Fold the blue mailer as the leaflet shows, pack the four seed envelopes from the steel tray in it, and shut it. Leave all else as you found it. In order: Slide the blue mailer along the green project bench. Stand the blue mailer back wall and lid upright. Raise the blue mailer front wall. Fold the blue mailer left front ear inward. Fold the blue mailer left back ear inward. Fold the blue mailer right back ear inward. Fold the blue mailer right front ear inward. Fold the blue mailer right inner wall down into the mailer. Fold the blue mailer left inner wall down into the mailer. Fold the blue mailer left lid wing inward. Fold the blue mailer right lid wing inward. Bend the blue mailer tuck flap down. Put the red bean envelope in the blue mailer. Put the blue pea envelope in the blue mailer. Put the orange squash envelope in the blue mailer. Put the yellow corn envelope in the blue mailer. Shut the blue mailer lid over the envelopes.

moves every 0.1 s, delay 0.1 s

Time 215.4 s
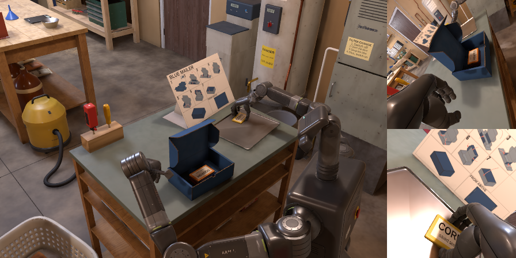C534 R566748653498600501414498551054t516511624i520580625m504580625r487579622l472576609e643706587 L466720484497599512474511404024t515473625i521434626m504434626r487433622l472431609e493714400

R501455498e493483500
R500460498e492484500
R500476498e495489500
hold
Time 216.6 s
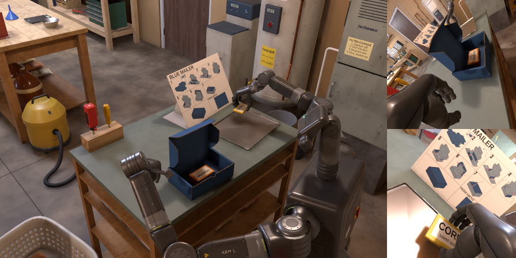C534 R565734643498600501415498553054t515512624i520580625m504580625r488579622l472575609e650701586 L466720484497599512474511404024t515473625i521434626m504434626r487433622l472431609e493714400

R496492437500504500500
R495493437500504500500
R495493437500504500500e515496496
R495494437499505500500
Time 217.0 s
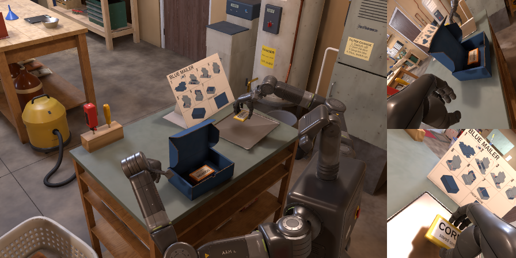C534 R564732622498600502418497557054t515512624i520580625m504580625r488579622l472575609e659701584 L466720484497599512474511404024t515473625i521434626m504434626r487433622l472431609e493714400

R495493437499505500500
R496494438499504500500
R495493437499504500500
R495493438499504499500
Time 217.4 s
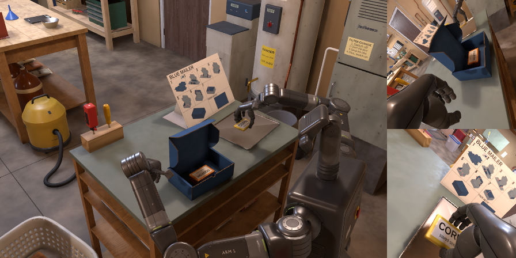C534 R563730595497600502422497563054t515512624i520580625m504580625r488579622l472575609e660700584 L466720484497599512474511404024t515473625i521434626m504434626r487433622l472431609e493714400

R495493437500504499500e481490504
R495493437500504499500e477487505
R495493437500505500500t501513499i500493500m500495500r499499500
R495494437499505500500
